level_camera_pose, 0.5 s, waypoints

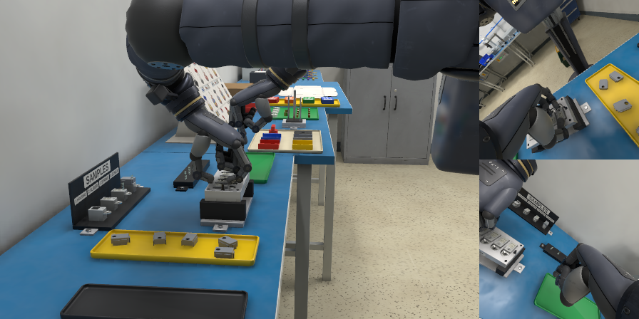R 10 226 1034, -9 100 -1, -99 -8 13, 0, tips 21 44 80, 17 48 125, 6 43 74, -10 40 66, -22 39 60. L -37 265 828, -2 100 -2, -99 -2 13, 11, tips 18 -29 107, 17 -65 108, 6 -45 68, -10 -42 59, -22 -40 54. Base. Camera 331, 0 26 97, 100 1 0
R502557508491600499401492513000t500500500i500500500m500500500r500500500l500500500 L491566457498600498401498513011t500500500i500500500m500500500r500500500l500500500 B500500500

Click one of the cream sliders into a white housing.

R495557484483599498402484513000 L486560454499600499401499483011i500501500m500501505r500501506l501501506
